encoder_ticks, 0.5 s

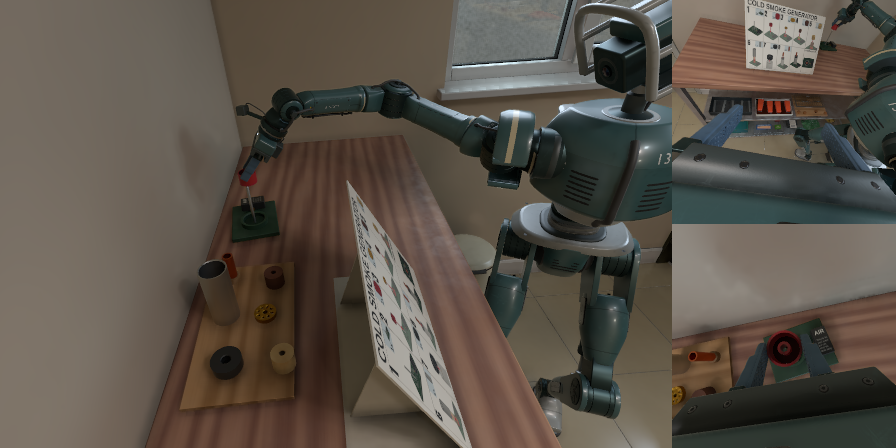R joints 59 115 -58 72 -97 64 28, 228 -834 180, 26 -55 -79, -90 -43 1, 45. L joints 71 68 -27 105 -46 88 -29, 381 234 315, 12 -84 -52, -99 -16 4, 110. Torso joints 319. Base. Camera 971 -263 644, -74 -33 -58, -37 93 -5
2725,3355,1390,2862,949,2776,2367,45,2852,2826,1740,3244,1523,3044,1721,110,319,0,0,2048

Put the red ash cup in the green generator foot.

2756,3345,1295,2871,941,2708,2391,36,2852,2826,1740,3244,1523,3045,1721,110,319,0,0,2048
